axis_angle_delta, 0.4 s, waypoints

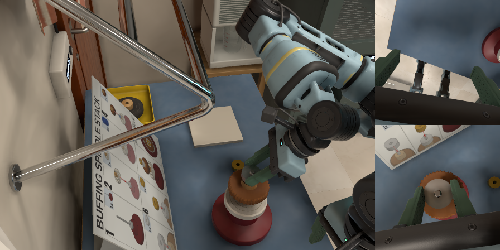R 429 -206 194, 52 -26 -82, -44 -90 0, 40. L 428 58 276, 0 0 -100, 0 -100 0, 110. Base. Camera 730 188 828, -25 -65 -72, -94 34 2

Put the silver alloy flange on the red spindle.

right position: 0.0 0.0 -0.2; gripper: 3.0
left position: 0.0 0.0 0.0
base: 0.0 0.0 0.0
